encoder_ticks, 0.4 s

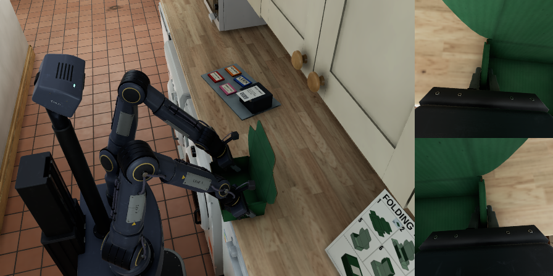R joints -56 34 -46 115 -21 14 35, 504 -111 24, 55 0 -84, -1 -100 -1, 13. L joints -46 30 -33 114 -39 17 49, 512 110 25, 54 -1 -84, -1 -100 1, 13. Torso joints 472. Base. Camera 233 -860 1164, 12 71 -69, 98 -21 -5
1409,2429,1530,3362,1812,2203,2449,13,1529,2392,1675,3340,1608,2246,2600,13,472,0,0,2048

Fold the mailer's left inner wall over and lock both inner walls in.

1398,2444,1513,3376,1809,2172,2460,7,1505,2408,1644,3352,1589,2213,2629,7,470,0,0,2048
